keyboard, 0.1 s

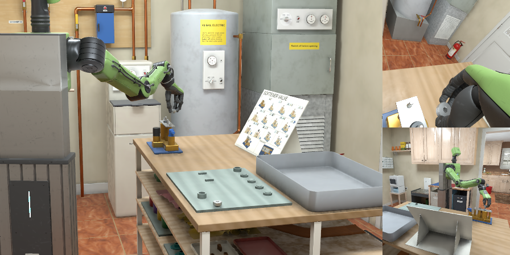R -84 405 2642, -1 100 -2, 62 3 79, 22, tips 16 28 124, 24 64 125, 6 65 125, -10 42 59. Base. Camera 1401, 0 18 98, 100 0 0

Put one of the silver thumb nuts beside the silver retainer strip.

> a13 f4 w8 q2 x15
